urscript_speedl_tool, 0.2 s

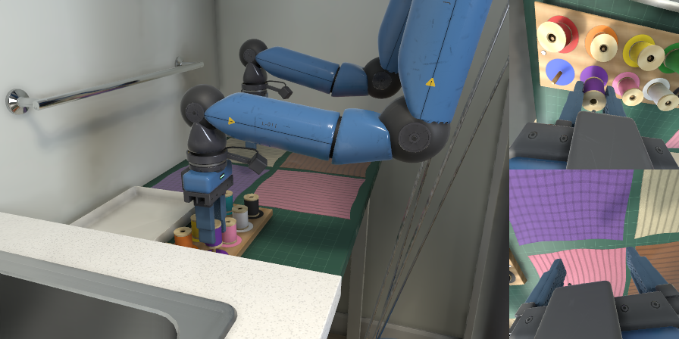R -5 324 1115, 0 100 0, 27 0 96, 94. L -86 367 683, 0 100 0, 36 0 93, 32. Base. Camera 437, -1 35 94, 100 3 0

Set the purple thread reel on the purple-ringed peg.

speedl(in_tool([0.000, 0.000, 0.000, 0.00, 0.00, 0.00]), a=5) # right
rq_move(0) # right
speedl(in_tool([0.002, -0.001, 0.023, 0.00, 0.00, 0.00]), a=5) # left
rq_move(181) # left
set_base([0.000, 0.000, 0.00])
